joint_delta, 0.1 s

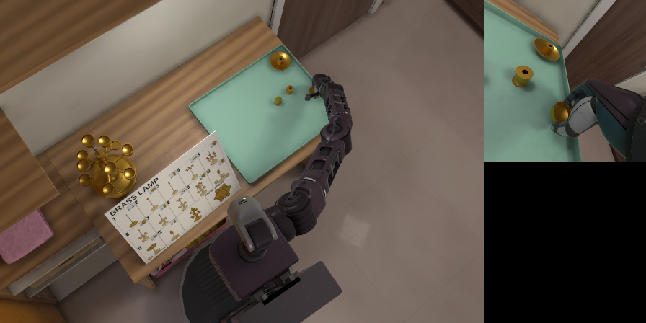R joints 48 63 -84 34 119 -21 -15, 457 -612 29, 0 1 -100, 88 -48 0, 22, tips 13 15 104, 13 62 105, 5 37 62, -8 34 55, -18 33 50. Torso joints 678. Base. Camera -34 166 1688, 23 -22 -95, -55 -83 6

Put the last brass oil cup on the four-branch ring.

R500500499501500500501484t501517497i502484496m500500498r500500497l501500498 B500500500
